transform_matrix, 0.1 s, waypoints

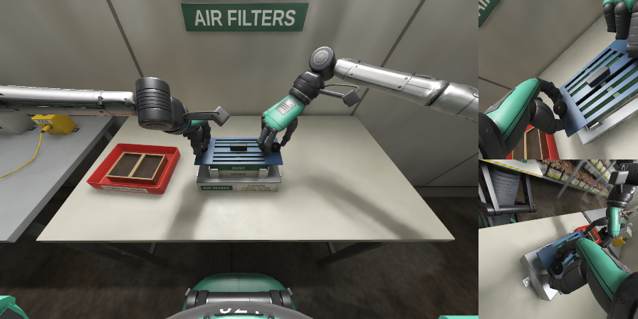R 478 -108 941, 0 0 -100, -49 87 0, 42, tips 15 18 124, 24 75 125, 6 75 125, -10 40 66, -21 39 59. L 478 108 941, 0 0 -100, -99 11 0, 42, tips 14 -18 124, 24 -75 125, 6 -75 125, -10 -40 66, -21 -40 59. Base. Head 0 41. Camera 145 0 1274, 65 0 -76, 0 -100 0
right matrix: -0.874 -0.485 0.003 0.478 -0.485 0.874 0.001 -0.108 -0.003 -0.001 -1.000 0.941; gripper: 0.042; thumb: 0.015 0.018 0.124; index: 0.024 0.075 0.125; middle: 0.006 0.075 0.125; ring: -0.010 0.040 0.066; little: -0.021 0.039 0.059
left matrix: -0.113 -0.994 -0.001 0.478 -0.994 0.113 0.003 0.108 -0.003 0.002 -1.000 0.941; gripper: 0.042; thumb: 0.014 -0.018 0.124; index: 0.024 -0.075 0.125; middle: 0.006 -0.075 0.125; ring: -0.010 -0.040 0.066; little: -0.021 -0.040 0.059
base: 0.000 0.000 0.000
head: -0.004 0.723

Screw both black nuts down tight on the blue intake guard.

right matrix: -0.530 -0.848 0.002 0.479 -0.848 0.530 0.002 -0.109 -0.003 -0.001 -1.000 0.941; gripper: 0.043; index: 0.023 0.075 0.125
left matrix: 0.391 -0.920 0.006 0.479 -0.920 -0.391 0.004 0.108 -0.002 -0.007 -1.000 0.941; thumb: 0.015 -0.018 0.123; index: 0.024 -0.074 0.125; ring: -0.010 -0.041 0.066
head: 0.011 0.725
